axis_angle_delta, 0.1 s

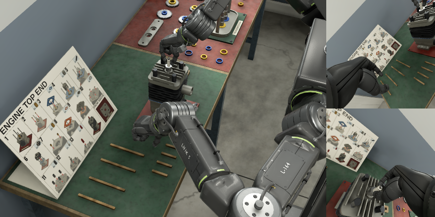R 532 -50 1067, 3 3 -100, 97 -26 2, 8, tips 13 25 104, 13 54 106, 6 37 60, -9 34 54, -18 32 49. L 453 287 1072, 0 0 -100, -96 26 0, 14, tips 13 -20 105, 13 -58 106, 5 -36 62, -8 -34 56, -18 -33 50. Base. Camera 150 930 1954, 26 -63 -73, -92 -38 1

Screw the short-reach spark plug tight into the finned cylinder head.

right position: -0.1 0.0 0.0; rotation: -0.02 -0.02 1.00 31.5; gripper: 0.8; thumb: 0.0 0.1 0.0; index: 0.1 0.0 0.0; middle: 0.0 0.0 0.1; ring: 0.0 0.0 0.1; little: 0.0 0.0 0.0
left position: 0.0 0.0 0.0; rotation: 0.96 0.01 0.27 0.1; gripper: 1.4; thumb: 0.0 0.0 0.0; index: 0.0 0.0 0.0; middle: 0.0 0.1 0.0; ring: 0.0 0.0 -0.1; little: 0.0 0.0 0.0
base: 0.0 0.0 0.0
